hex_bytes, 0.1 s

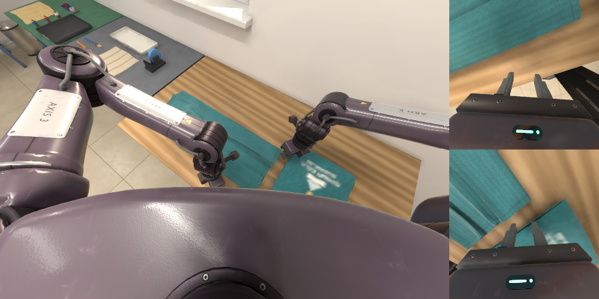R 275 594 261, 0 100 0, 94 0 34, 32. L -43 580 145, 0 100 0, 45 0 -89, 44. Base. Camera 665, 0 90 44, 100 0 0

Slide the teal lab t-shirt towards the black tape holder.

8317EE80B8018008E7B4687884280A8027F779799C800800800
